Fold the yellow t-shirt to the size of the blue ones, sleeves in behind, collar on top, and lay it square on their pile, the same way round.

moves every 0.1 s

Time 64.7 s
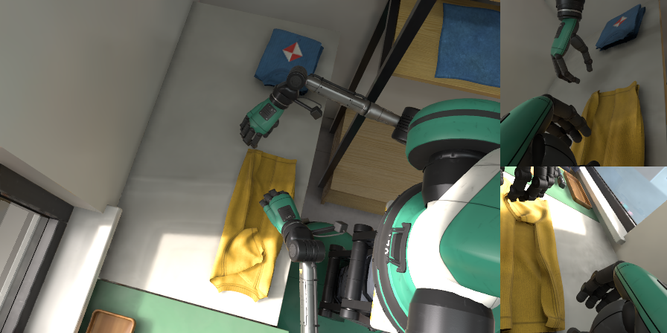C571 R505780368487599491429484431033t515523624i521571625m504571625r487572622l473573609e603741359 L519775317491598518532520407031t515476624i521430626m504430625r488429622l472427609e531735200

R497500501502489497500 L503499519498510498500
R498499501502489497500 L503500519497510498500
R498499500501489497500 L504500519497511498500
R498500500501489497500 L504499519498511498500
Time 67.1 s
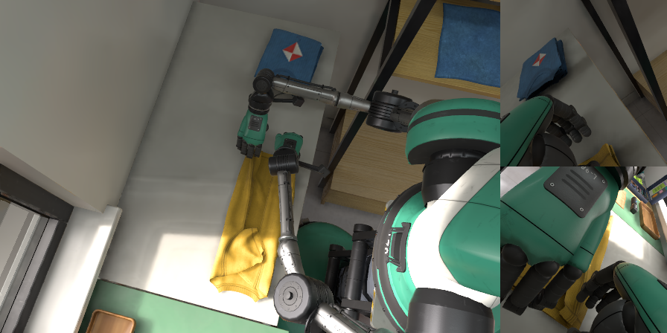C571 R504790367500600500474500403033t515523624i521571625m504571625r487572622l473573609e585735368 L529790360500600500474500404031t515476624i521430626m504430625r488429622l472427609e524721256

L500500499
R500500500
hold
R499500499
hold
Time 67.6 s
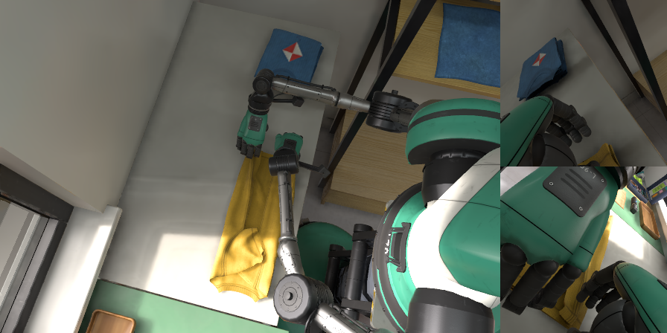C571 R503790367500600500474500403033t515523624i521571625m504571625r487572622l473573609e585735368 L529790360500600500474500404031t515476624i521430626m504430625r488429622l472427609e524722256

L500500499
hold
hold
R500504499 L500503500
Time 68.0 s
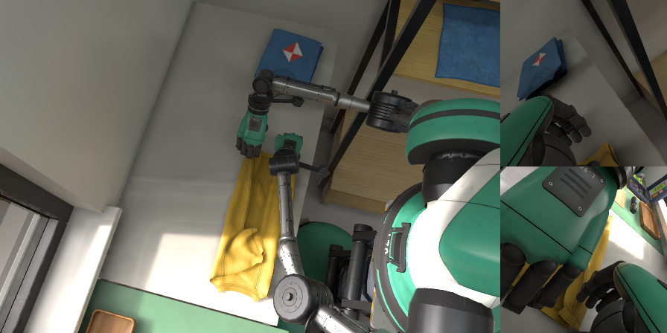C571 R503790367500600500474500403033t515523624i521571625m504571625r487572622l473573609e585735368 L529790360500600500474500404031t515476624i521430626m504430625r488429622l472427609e524722256

R500507499 L500507499
R500509499 L499510498
R500510498 L499511497
R500510498 L499510497
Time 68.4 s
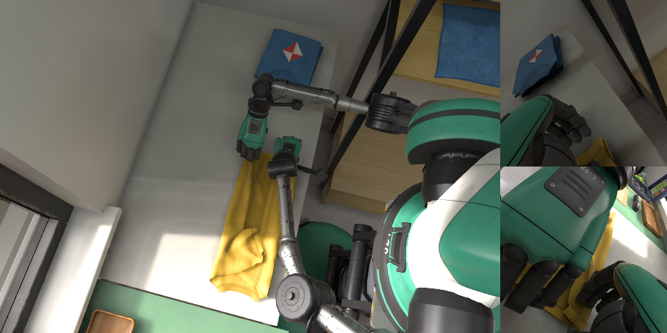C571 R503795366500600500474500403033t515523624i521571625m504571625r487572622l473573609e585736367 L529795359500600500474500404031t515476624i521430626m504430625r488429622l472427609e525723256

R500509498 L499508498
L500504499
hold
hold
hold
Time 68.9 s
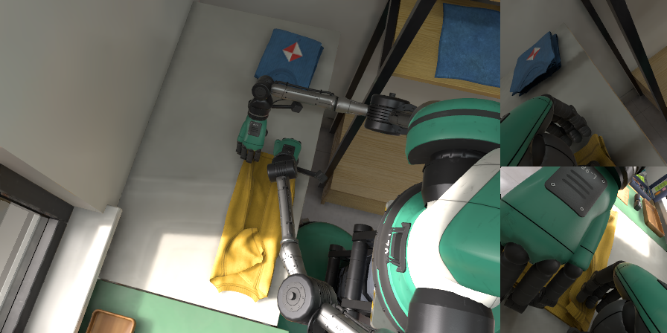C571 R503796366500600500474500403033t515523624i521571625m504571625r487572622l473573609e584736367 L529796359500600500474500404031t515476624i521430626m504430625r488429622l472427609e526723256

R500501500 L500500500
R500502500 L500501500
R500502500 L500502500
R500502500 L500503500
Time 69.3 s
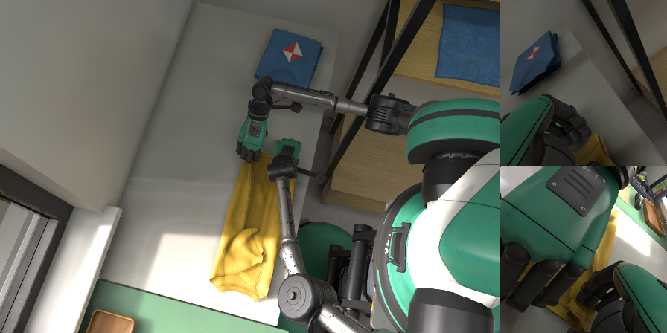C571 R503797366500600500474500403033t515523624i521571625m504571625r487572622l473573609e584736366 L528797359500600500474500404031t515476624i521430626m504430625r488429622l472427609e526724256

R500502500 L500503500
R500502500 L500502500
R500502500 L500502500
R500502500 L501502500
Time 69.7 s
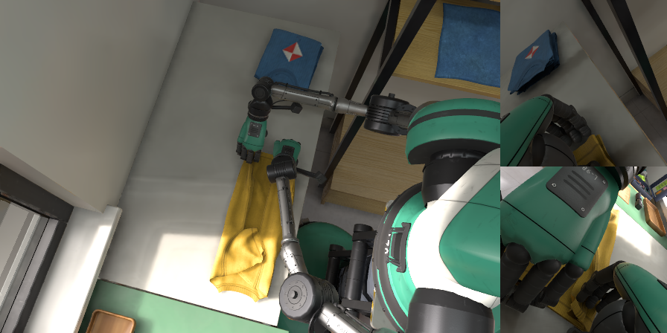C571 R503798366500600500474500403033t515523624i521571625m504571625r487572622l473573609e584736366 L528798359500600500474500404031t515476624i521430626m504430625r488429622l472427609e527724256

R500502500 L501502500
R500503499 L500503499
R500503499
R500502500m500501501
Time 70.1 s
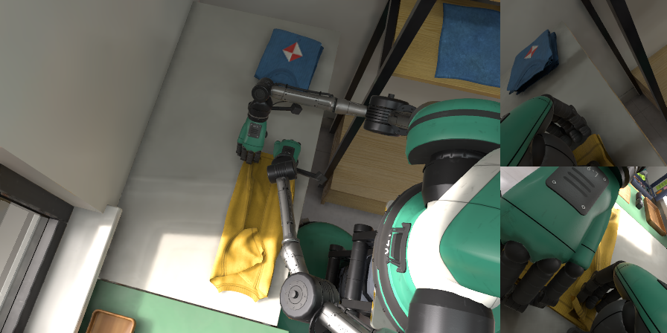C571 R503799366500600500474500403032t515523624i521571625m504570624r487572622l473573609e584736366 L529799358500600500474500404031t514476624i521430626m504430625r488429622l472427609e527724257

R500502500 L500502500t501500501
hold
hold
hold
Rt500503500i500498500m500499501r500497500l500498500 Lt501496500i500504500m500503500r500504500l500503500
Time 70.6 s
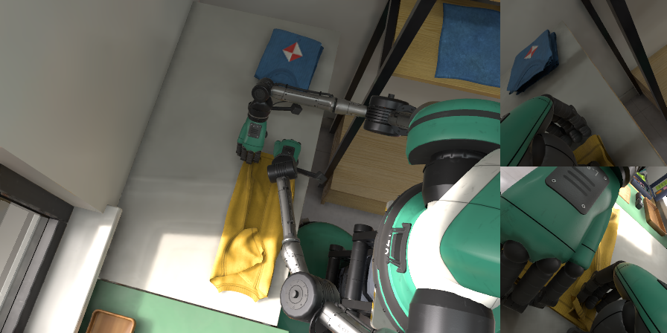C571 R503799366500600500474500403032t515523624i521570625m504570625r487572622l473573609e584736366 L529799359500600500474500404031t514476625i521431626m504430625r488430622l472428609e528724257

Rt500505500i500496500m500496501r500495500l500495500 Lt501493500i500506500m500505500r500506500l500505500
Rt500505500i500496500r500495500 Li500506500m500505500r500506500l500505500
R501503501t500504500i500496500m500495500r500495500l500495500 Lt501493500i500506500m500505500r500506500l500505500
Rt500504500i500496500m500495500r500495500l500495500 Lt501493500i500506500m500505500r500506500l500505500
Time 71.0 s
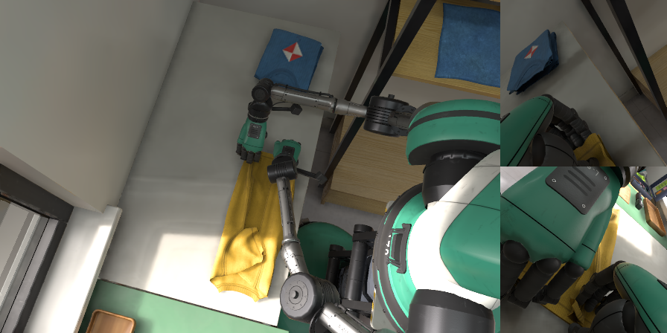C571 R503799365499600500474500403021t515529624i521565625m504565625r487565622l472567609e584737366 L529799358500600500474500404019t515472625i521438626m504437626r488438622l472434609e527724257

Rt500504500i500496500m500495500r500495500l500495500 Lt500492499i500507500m500505500r500506500l501505500
Rt500504500i500496500r500495500l500495500 Lt500491499i500507500m500506500r500506500l501505500
Rt500504500i500496500m500496500r500495500l500495500 Lt501491499i500508499m500506500r500506500l500505500
Rt500504500i500495500m500496501r500494500l500494500 Lt501493499i500508499m500506499r500506499l500504500
